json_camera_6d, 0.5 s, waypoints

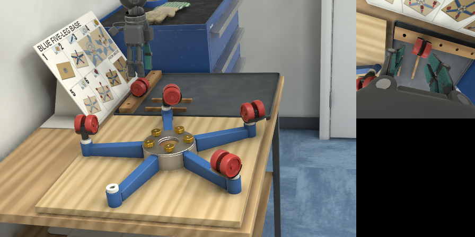R -119 -159 1629, 6 89 44, 29 -44 85, 59. Base. Camera 657, -10 -90 -42
{"arm": {"position": [-0.119, -0.159, 1.629], "rotation": [-0.955, -0.078, 0.287, 0.292, -0.439, 0.850], "gripper": 0.059}, "base": [0.000, 0.000, 0.000]}

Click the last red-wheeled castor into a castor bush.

{"arm": {"position": [-0.127, -0.150, 1.655], "rotation": [-0.958, -0.086, 0.274, 0.282, -0.449, 0.848], "gripper": 0.059}, "base": [0.000, 0.000, 0.000]}
